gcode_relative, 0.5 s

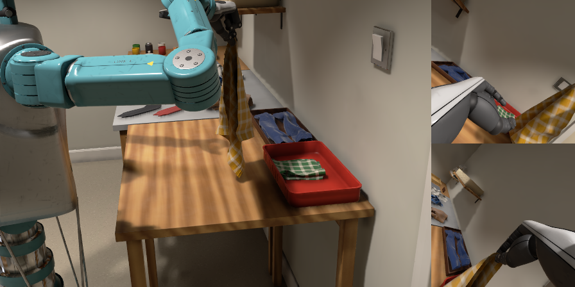R 571 -158 400, 47 14 -87, 84 22 49, 0, tips 14 41 125, 16 52 126, 6 45 63. L 563 2 203, 12 -98 -16, -99 -12 0, 18, tips 15 -24 124, 15 -70 125, 7 -44 74. Base. Camera -123 -1186 603, 49 79 -37, 84 -53 -3

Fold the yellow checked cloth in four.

T1 G91 G1 X-11.8 Y0.4 Z3.1 A-0.1 B1.3 C-15.6 S0.1
T2 G91 G1 X-10.9 Y-6.2 Z-3.1 A-1.2 B-0.6 C3.2 S18.4
